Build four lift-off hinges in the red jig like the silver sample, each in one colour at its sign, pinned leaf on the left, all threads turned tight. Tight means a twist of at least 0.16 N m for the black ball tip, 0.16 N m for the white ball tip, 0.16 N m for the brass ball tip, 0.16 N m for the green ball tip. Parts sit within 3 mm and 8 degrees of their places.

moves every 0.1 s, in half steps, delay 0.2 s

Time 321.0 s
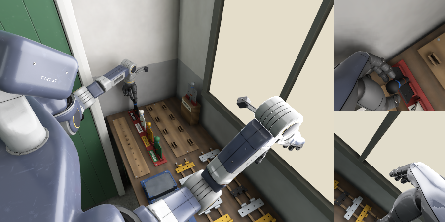C541 R580622344500600500584500554096t515488623i521606624m504606625r487607622l472604602e525638320 L455690495526591468557459429031t515476624i524431625m506430625r490460566l478461559e409638429

L496500495500458500500t500496500i500505500m500505500
L498498496500484500500t500501500i500505500m500505500
Li499505500m500499500
Lt500495499i499501499m500501499
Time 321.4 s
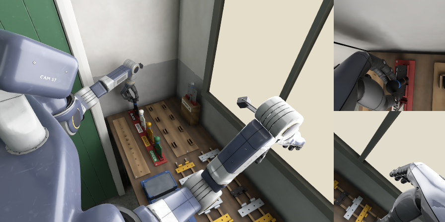C541 R580622344500600500584500554096t515488623i521606624m504606625r487607622l472604602e525638320 L455690495537591483583459461022t515473625i524437626m506436626r490460566l478461559e412638429

Lt501488498i499502499m500503499r500500498l501500498
Lt501487497i499503498m500505498r500500497
L500498497500506500500t501490498i499505499r500500497l501500497
L500498500500530500500t501490498m500506498r500500497
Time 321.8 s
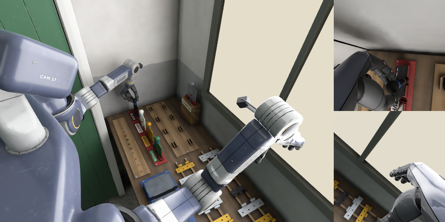C541 R580622344500600500584500554096t515488623i521606624m504606625r487607622l472604602e525638320 L455690495537591483583459461020t515472624i524437625m506436625r490460565l479461558e412638429

L502498501502556501500r500500497l501500498
L504498501502584501500i499506498r500500497l500500498
L507498500500604500500e483492502
L509498502500612500500t500489497r500500497l500500498
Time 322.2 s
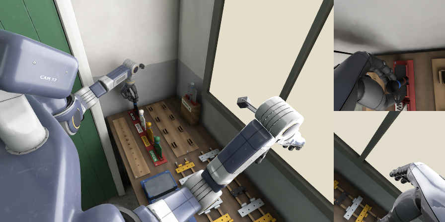C541 R580622344500600500584500554096t515488623i521606624m504606625r487607622l472604602e525638320 L455690495527591470562460432020t516472625i524437626m507437625r490460561l479460555e410637429

L508498499501614498500t500488497l500499498
L508498496501614498500t500486496i499507498m499506498r500499497l500499498
L508498493500614500500m499507497l500499498e502486507
L509498492500616500500t500486496e508482509
